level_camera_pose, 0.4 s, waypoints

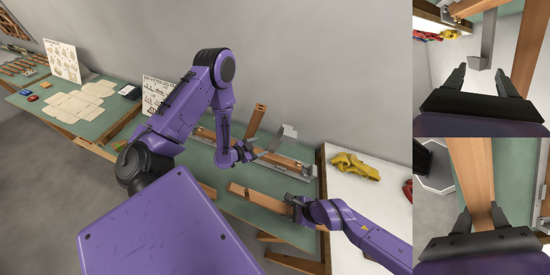R 338 652 96, -15 97 20, 34 -14 93, 44. L 254 553 350, 88 23 41, -39 -11 91, 67. Base. Head 52 54. Camera 808, 0 81 59, 100 0 0
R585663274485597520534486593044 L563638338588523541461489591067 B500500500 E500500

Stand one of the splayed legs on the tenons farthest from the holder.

R581641293454574549527459587033 L562646319596492472523463590067
